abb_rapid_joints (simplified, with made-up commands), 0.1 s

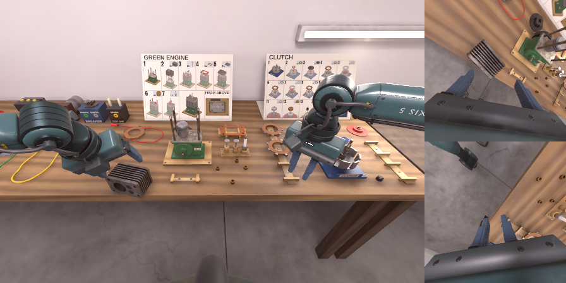R joints 102 52 -103 110 -85 84 -80, 432 -222 144, 0 0 -100, 68 74 1, 26. L joints 103 67 -107 127 -109 65 -93, 447 237 149, 43 -11 -90, 31 -91 26, 89. Torso joints 369. Base. Head 0 40. Camera 114 0 507, 77 0 -64, 0 -100 0
T_ROB_R: MoveAbsJ [101.6,52.3,-103.1,110.3,-84.8,83.7,-80.4], v10, fine, tool0;
T_ROB_R: g_MoveTo 25.7;
T_ROB_L: MoveAbsJ [103.2,66.6,-107.0,126.6,-108.8,65.1,-93.2], v10, fine, tool0;
T_ROB_L: g_MoveTo 88.6;
Set_torso [369.4];
Set_base [0.0,0.0,0.0];
Set_head [-0.1,39.9];

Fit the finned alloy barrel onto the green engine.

T_ROB_L: MoveAbsJ [99.1,68.7,-109.9,125.9,-120.8,56.4,-108.1], v200, fine, tool0;
T_ROB_L: g_MoveTo 110.0;
Set_base [0.2,0.0,0.0];
Set_head [-0.3,39.9];
